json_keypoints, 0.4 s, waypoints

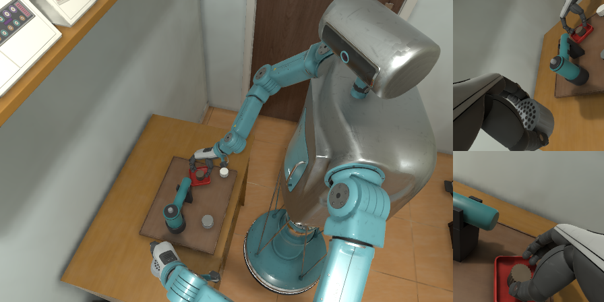R 460 -74 63, 17 32 -93, 95 -29 7, 44, tips 15 16 125, 21 75 126, 4 75 126. L 477 348 258, 30 7 -95, -57 81 -12, 49, tips 16 -15 124, 21 -78 125, 4 -79 125. Base. Camera 274 527 1107, 7 -57 -82, -99 -12 0
{"right": {"points": [439.4, -111.8, 175.1, 429.2, -64.5, 60.8, 490.1, -83.0, 65.5], "thumb": [15.3, 16.1, 124.7], "index": [21.5, 75.2, 125.9], "middle": [4.1, 74.5, 125.5]}, "left": {"points": [440.7, 339.8, 372.1, 456.8, 376.5, 253.8, 496.4, 320.3, 261.9], "thumb": [15.5, -14.6, 124.3], "index": [21.1, -78.4, 125.3], "middle": [4.4, -79.2, 125.4]}, "base": [0.0, 0.0, 0.000]}

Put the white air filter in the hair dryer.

{"right": {"points": [390.2, -123.8, 208.2, 374.4, -77.8, 92.7, 444.2, -97.8, 98.1], "thumb": [15.4, 12.4, 124.7], "index": [21.4, 79.9, 125.9], "middle": [4.1, 80.4, 125.5]}, "left": {"points": [440.7, 339.8, 372.5, 461.2, 370.3, 255.1, 492.0, 326.5, 261.5], "thumb": [20.0, -58.1, 109.8], "index": [19.6, -49.9, 117.5], "middle": [6.2, -62.3, 120.4]}, "base": [-0.1, -0.1, 0.000]}
